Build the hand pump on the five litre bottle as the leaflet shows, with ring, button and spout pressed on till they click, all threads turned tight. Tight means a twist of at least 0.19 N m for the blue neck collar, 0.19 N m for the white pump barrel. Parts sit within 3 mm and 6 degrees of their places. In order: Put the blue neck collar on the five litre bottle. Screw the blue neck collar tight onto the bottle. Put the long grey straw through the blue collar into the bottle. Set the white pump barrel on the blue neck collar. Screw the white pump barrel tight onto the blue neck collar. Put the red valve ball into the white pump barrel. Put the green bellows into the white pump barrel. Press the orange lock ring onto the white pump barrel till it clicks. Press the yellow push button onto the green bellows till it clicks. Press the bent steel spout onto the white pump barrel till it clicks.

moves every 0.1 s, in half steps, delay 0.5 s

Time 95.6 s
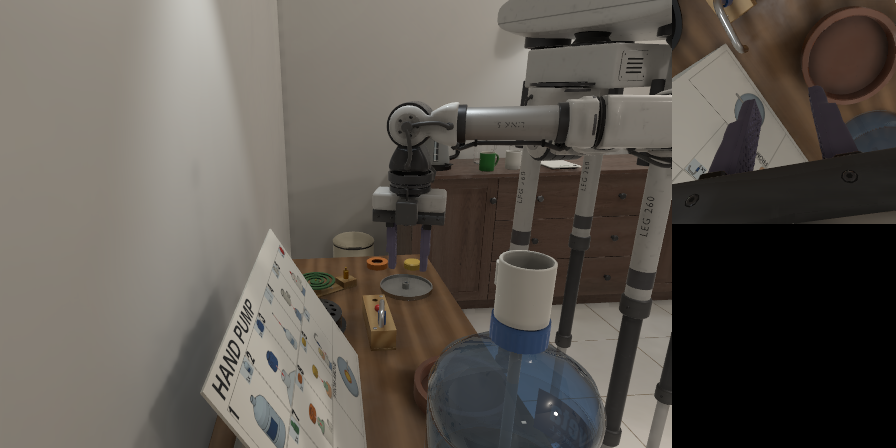C518 R527577421500600500596500473039e615517398

R483550570
R488538553
R493520530
R497506510
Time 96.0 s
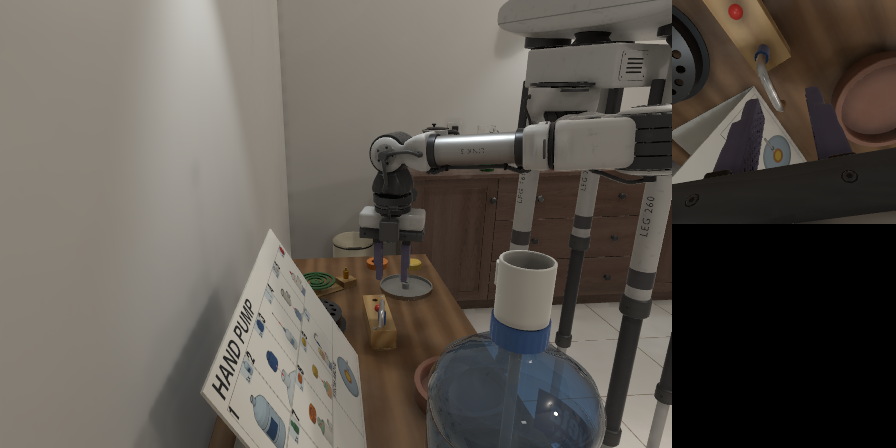C518 R523592442500600499596500473034e600524399

hold
hold
R500518500
R500538500
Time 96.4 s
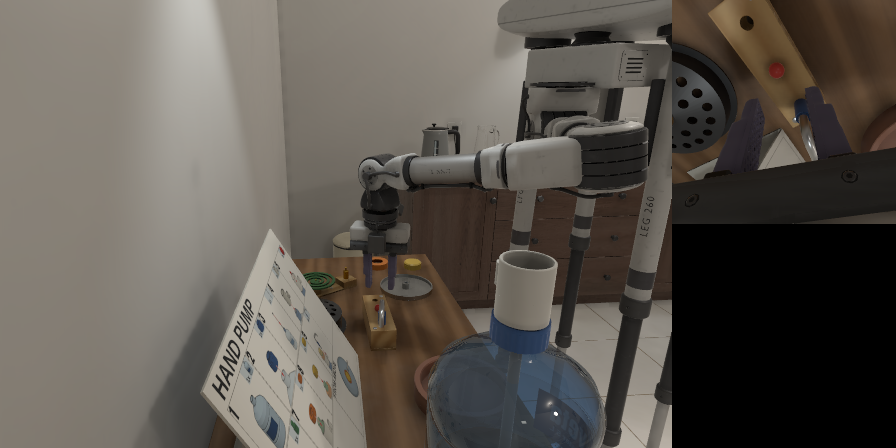C518 R519602455500600500596500473034e591528401

R500548500
R502546501502500501500
R500538500
R500530500
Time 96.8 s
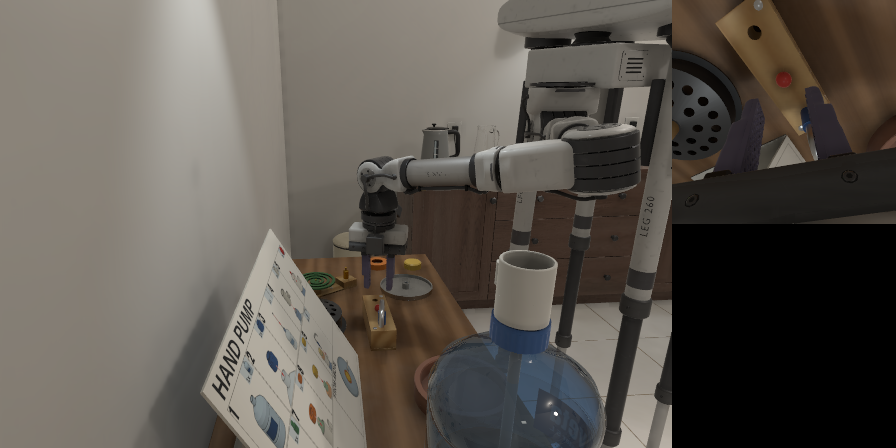C518 R519603455500600500596500473034e591529401

R500516500
hold
hold
R500500500500500500478
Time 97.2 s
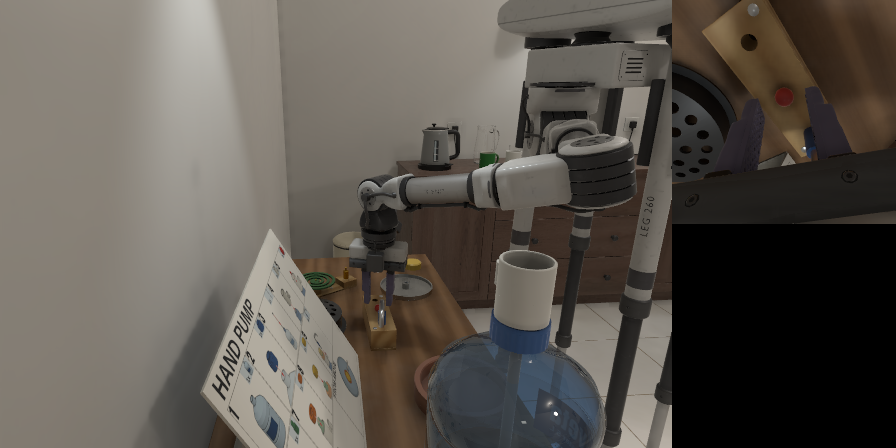C518 R520613456500600501596500473034e590534402

hold
hold
hold
hold
hold
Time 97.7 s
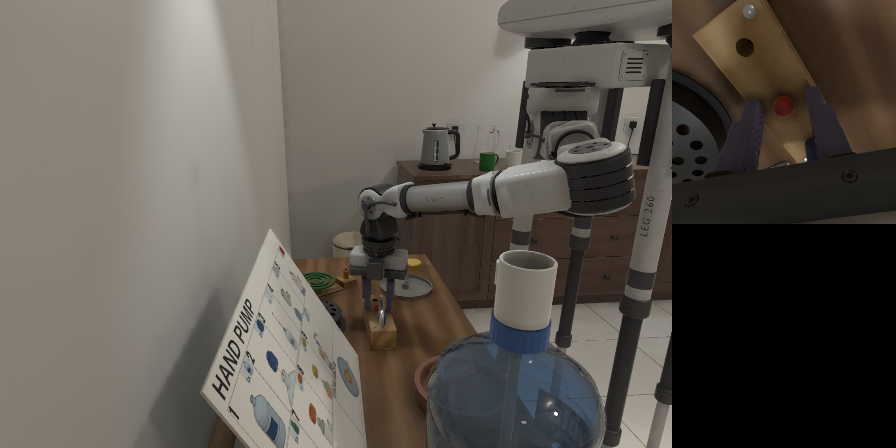C518 R520615456500600501596500473034e590535402

hold
hold
R501470496500498500497
R503438490500496500500
R508416473500494500500
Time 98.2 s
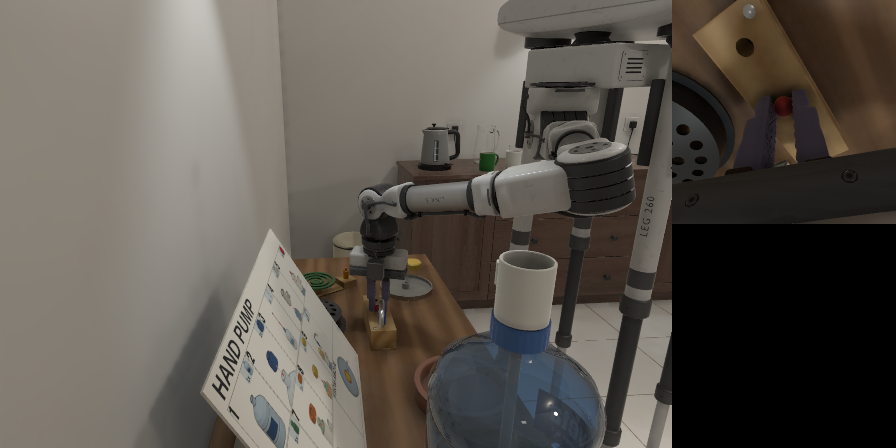C518 R519615456500600501596500473015e590535402

R510410457500490500500e539456492
R513412442501488498500e550464490
R518420433501490498500
R519426424500490500500
R520430420500488500500
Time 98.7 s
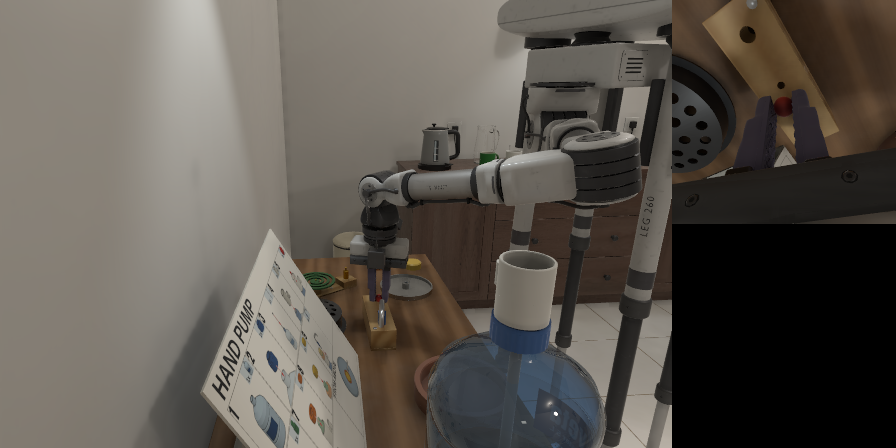C518 R520607454500600501597501474014e591531401

R521434418500488500500
R523436417500490500500
R521436416498490499500
R521436416498490499500
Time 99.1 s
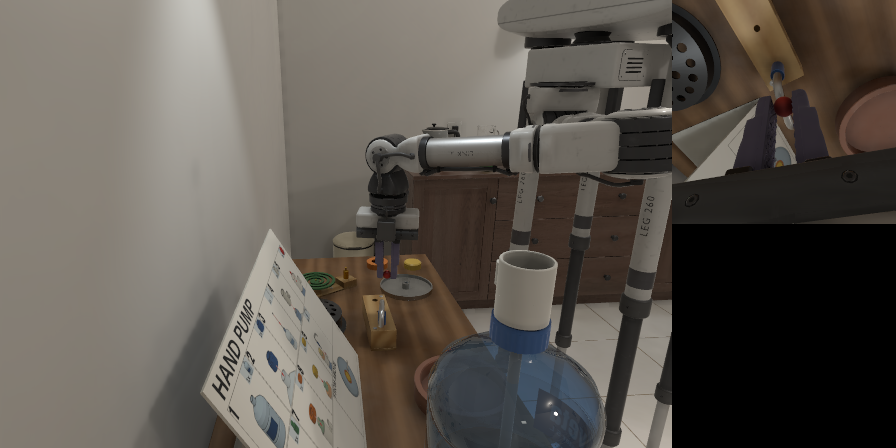C518 R523586439500600501599501483014e605520399

R520438417500488500500
R521438416500488500500
R521436416500490500500
R521436416500490500500
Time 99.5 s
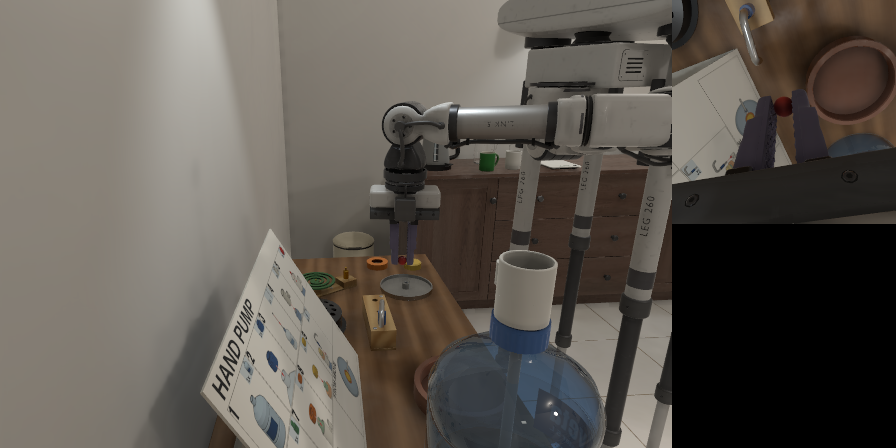C518 R528572421500600501600500491014e616514399

R522440414500488500500
R523444412498488499500
R523448410498490499500
R521452408500490500500
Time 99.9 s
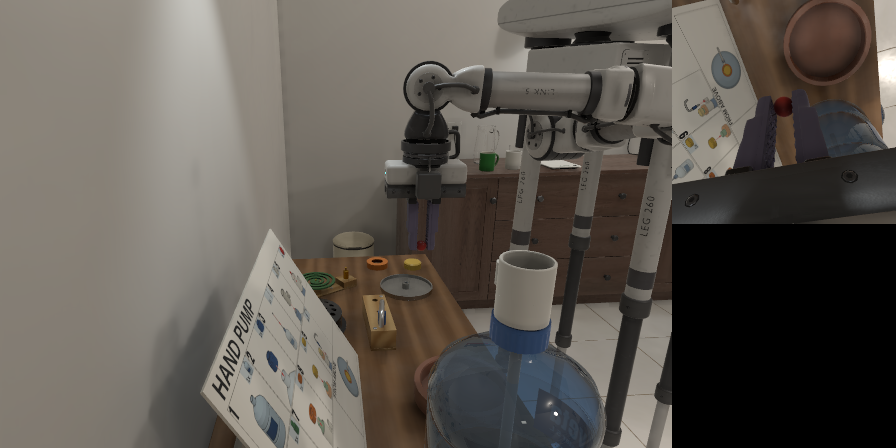C518 R531560405499600501600501499014e622510400

R524458405500490500500
R523464402498488499500
R525472401498488499500
R523478402500490500500
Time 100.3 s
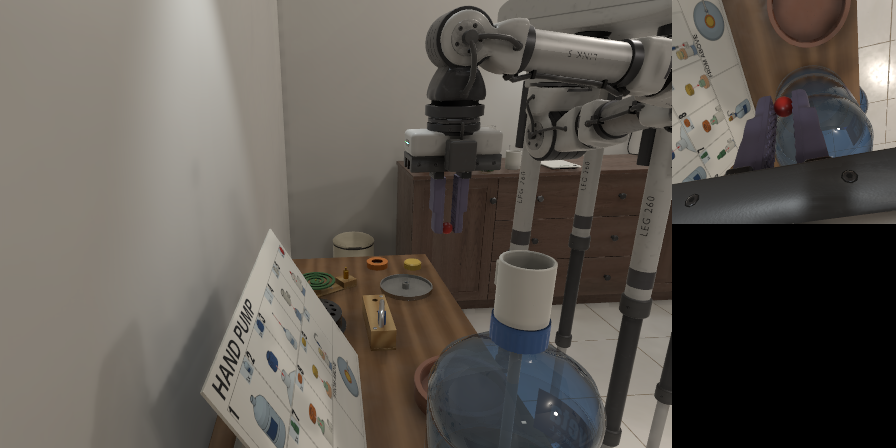C518 R536546384500600501600500508014e624504401

R521486416500492500500
R516494435498492499500
R508500463
hold
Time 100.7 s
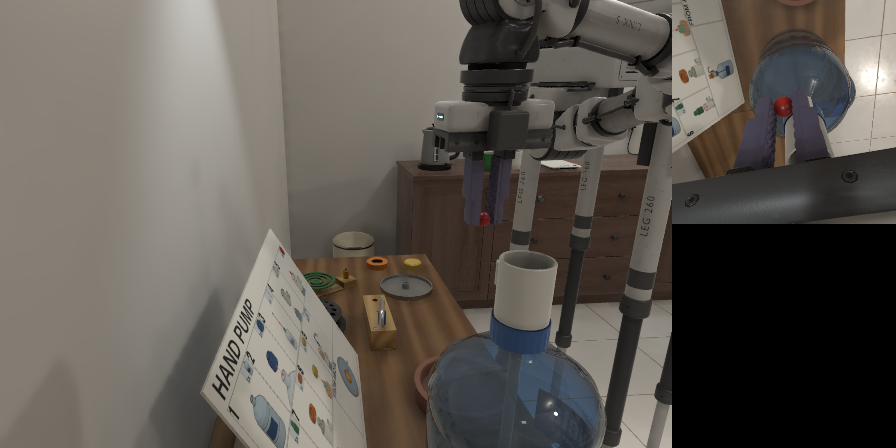C518 R541538363500600501599500516014e620502402

hold
R500500500
R501502498
R501514498
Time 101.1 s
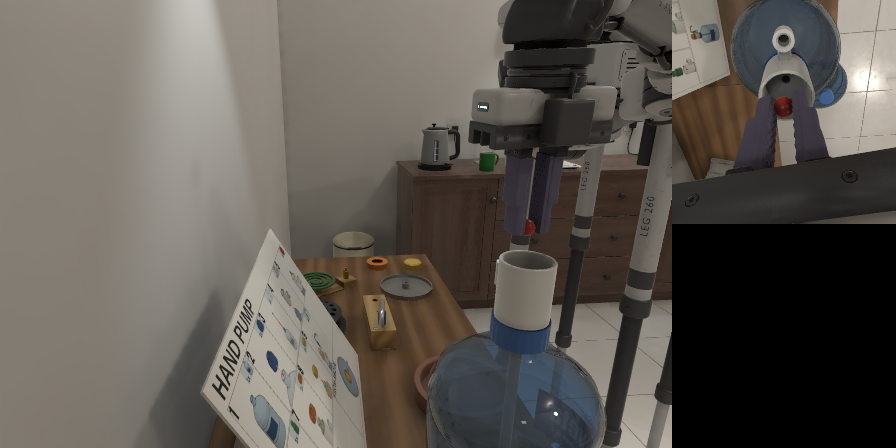C518 R544536349500600501598500521014e614502402

R502530497
R502538497
R500540500
R499542502
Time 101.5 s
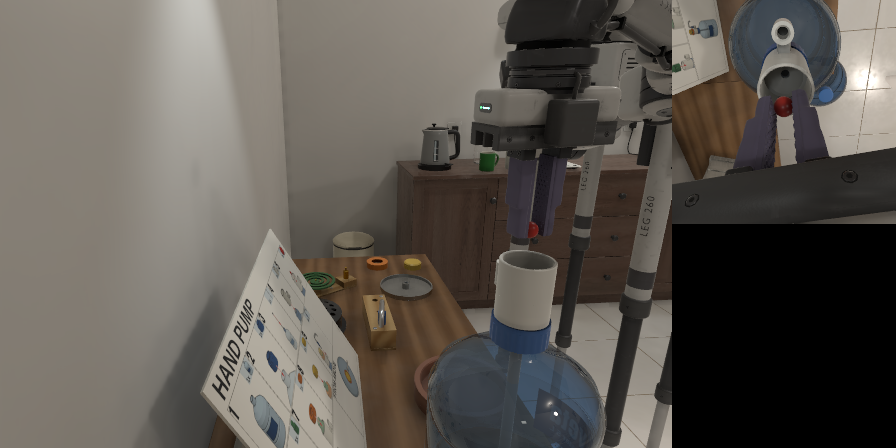C518 R545536349500600501598500521014e614502402

R500540500
R501524498
R500508500
hold
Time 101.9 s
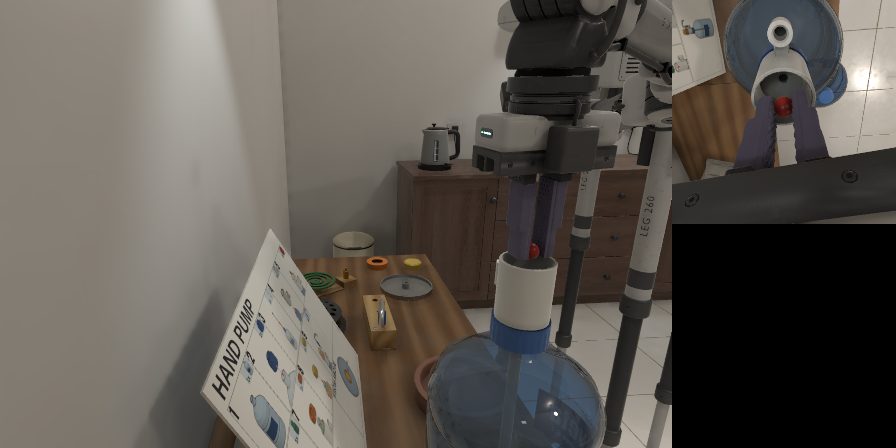C518 R545543349500600501598500521014e616505401

R500500500
R498500499500500500504
hold
R500500500
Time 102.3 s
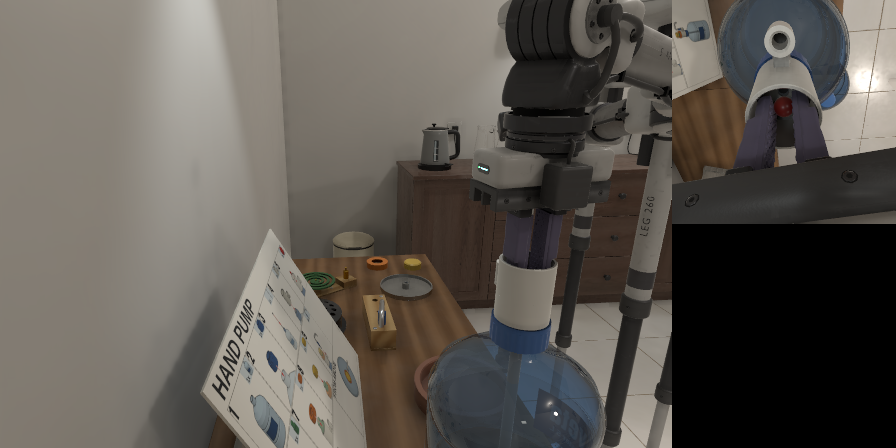C518 R545549349500600501598500521014e617508400

hold
hold
hold
hold
hold
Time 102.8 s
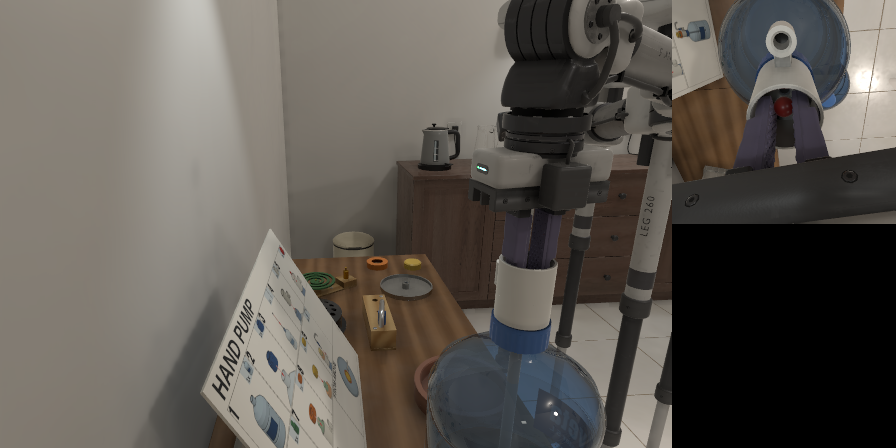C518 R545549348500600501598500521014e617508400

R500474500
R499444502
R498418506499508502500
R493408512499516502503
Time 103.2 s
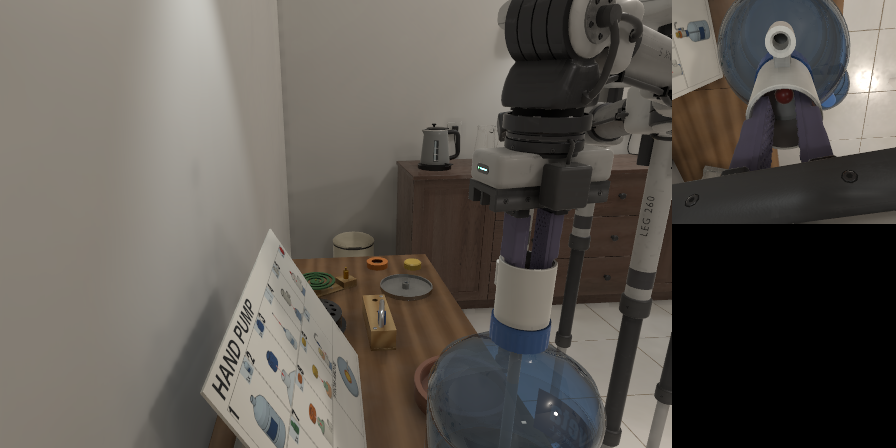C518 R545549348500600501598500521018e617508400

R480416533498522499500
R466434555498526499504
R456472575497526500500
R449508587497526500500
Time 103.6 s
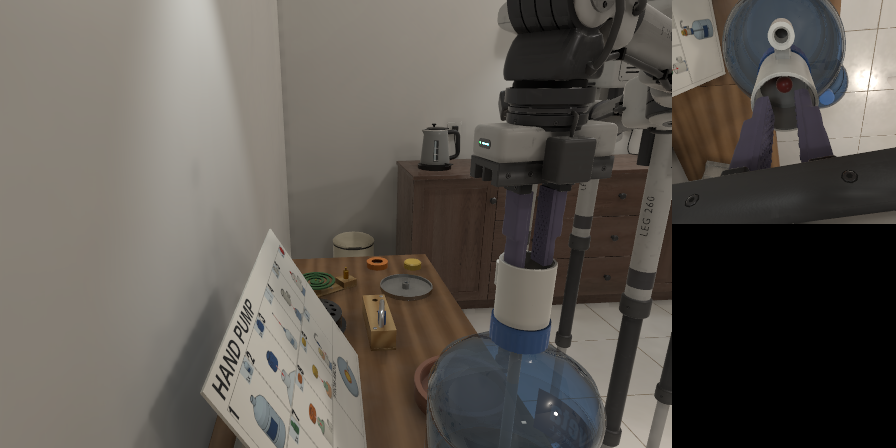C518 R545541349500600500598500520018e616505401

R447532590498526499500
R447540588498526499504
R448544586499524502500
R448548586499524502500
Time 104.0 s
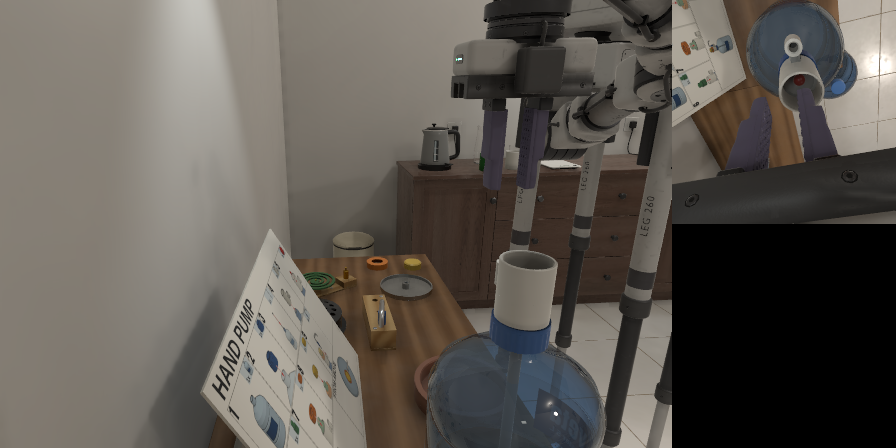C518 R538525360500600499600501501022e613496404

R448550586500526500500
R448550586500526500503
R449550584499526502500
R449548584499526502500
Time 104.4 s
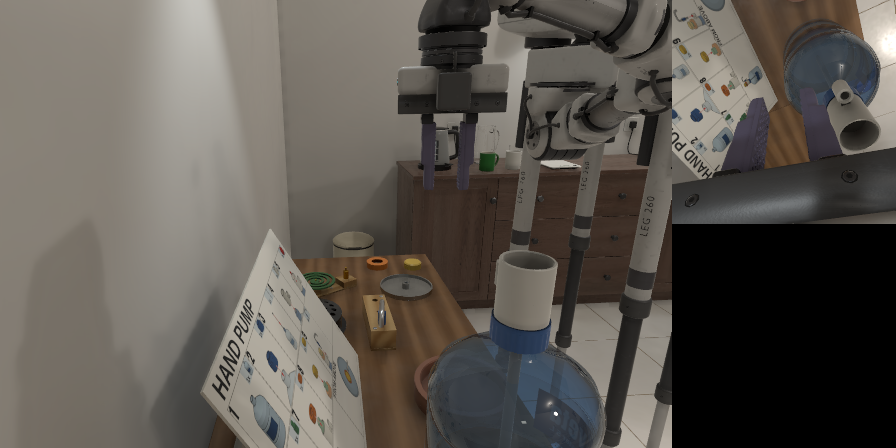C518 R529532376500600497599500484026e613498403

R449548584499526502500
R449550584499524502504
R448550586499524502500
R448550586499526502500
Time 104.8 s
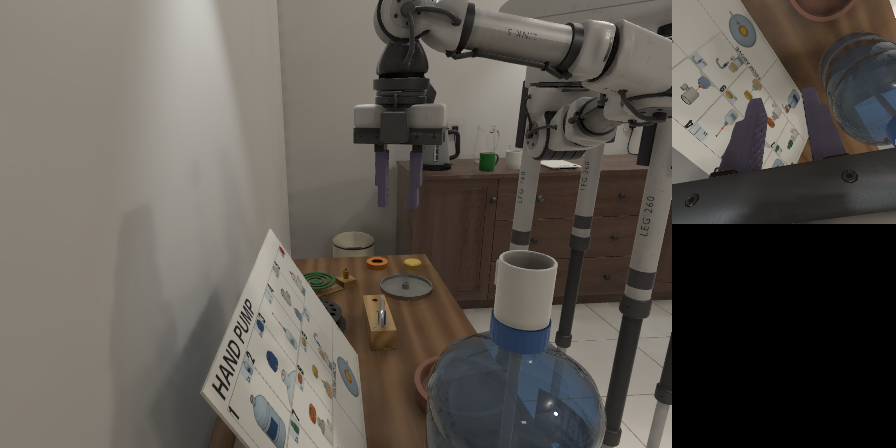C518 R517544397498600496593500464029e607503402

R449550584499526502500
R449550584499526502503
R449550584499526502500
R448548586499526502500
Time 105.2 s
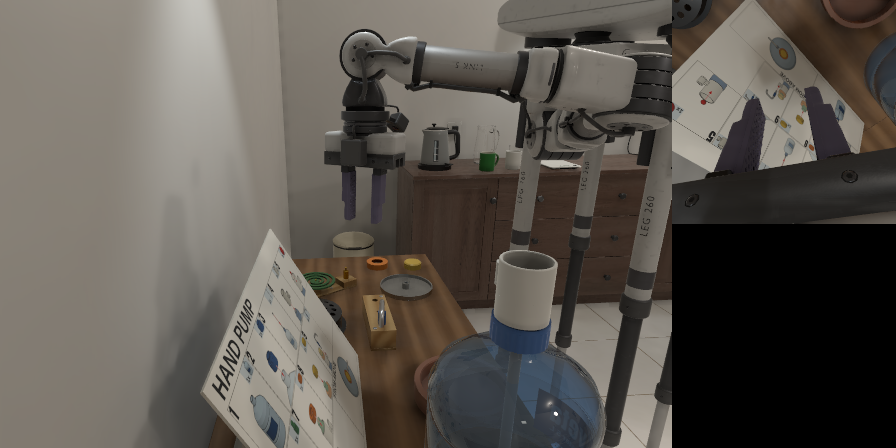C518 R506554416497600495585500447033e597508403

R448548586499526502500
R448550586499526502504
R449550584499524502500
R449550584499524502500
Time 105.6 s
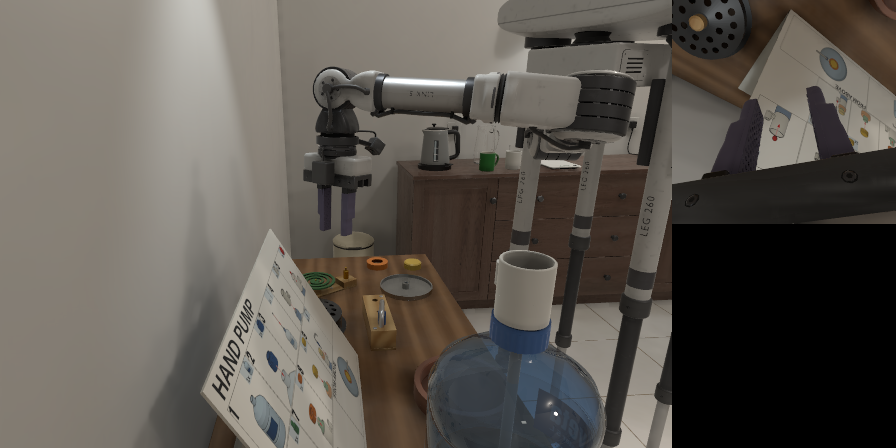C518 R495565434495600495573500432036e584512406

R448548586498526503500
R448550586500526503503
R448550586500526503500
R449550584500526503500
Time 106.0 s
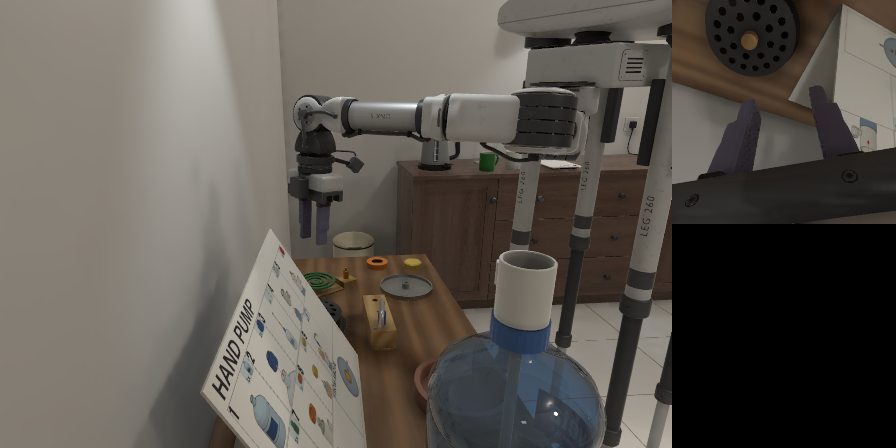C518 R484576453494600495559500419040e569517413

R451548586499526502500
R449550587499524502504
R449550587499524504500
R450548583499524504500
